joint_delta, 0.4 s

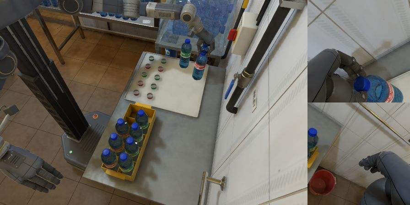R joints 88 63 -50 109 69 -97 2, 401 -429 358, 0 0 -100, 100 0 0, 96, tips 15 -12 123, 21 106 124, 4 106 125, -13 107 122, -28 104 102. L joints 43 71 -60 43 51 -58 6, 691 437 219, 0 0 -100, -98 -20 0, 20, tips 12 -29 124, 25 -65 126, 7 -64 125, -10 -40 60, -21 -39 55. Torso joints 729. Base. Camera 790 -457 995, -23 51 -83, 92 40 -1

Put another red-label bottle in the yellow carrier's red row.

R501499500501500500499500 L520546517589513402525486t508473490i496517494m498512495r500499497l500499497 B500500500
